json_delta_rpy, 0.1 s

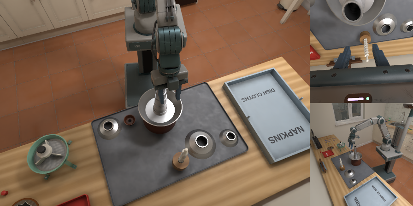R 665 40 320, 26 4 -97, -19 98 -1, 48. Camera 1014 -48 929, -48 5 -88, 9 100 0

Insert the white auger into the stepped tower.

{"arm": {"position": {"x": 22.1, "y": 7.0, "z": -6.9}, "rotation": {"roll": 0.5, "pitch": -1.7, "yaw": -0.9}, "grip": 0.40}}
